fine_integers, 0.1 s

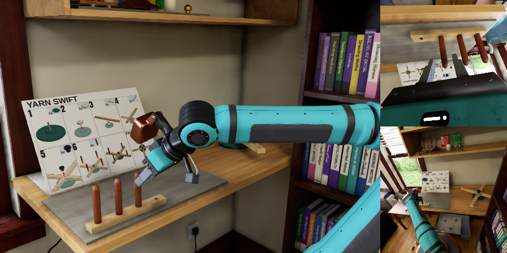R 349 186 116, 65 16 -74, -24 97 -1, 42. Camera -299 657 481, 69 -67 -28, -69 -72 2
34940,18630,11632,-3021,23938,1030,4183

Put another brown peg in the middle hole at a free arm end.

35686,18794,10991,-3003,23903,1069,4183
